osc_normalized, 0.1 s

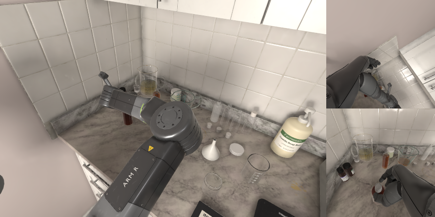R 639 -314 1026, 49 26 -83, 47 -88 0, 20, tips 15 22 124, 15 72 125, 6 43 74, -10 40 66, -22 39 60. L 427 22 1299, 30 -95 7, -95 -30 4, 96, tips 15 12 123, 21 -106 124, 4 -106 125, -13 -107 122, -28 -104 102. Camera -18 -363 1516, 77 -15 -62, -16 -99 3

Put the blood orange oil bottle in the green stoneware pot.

[-0.001, 0.002, -0.001, 0.000, 0.000, 0.000, 0.67, 0.000, 0.000, 0.000, 0.000, 0.000, 0.000, 0.000, 0.000, 0.000, 0.000, 0.000, 0.000, 0.000, 0.000, 0.000, 0.000, 0.000, 0.000, 0.000, 0.000, 0.000, -1.00, 0.000, 0.000, 0.000, 0.000, 0.000, 0.000, 0.000, 0.000, 0.000, 0.000, 0.000, 0.000, 0.000, 0.000, 0.000]
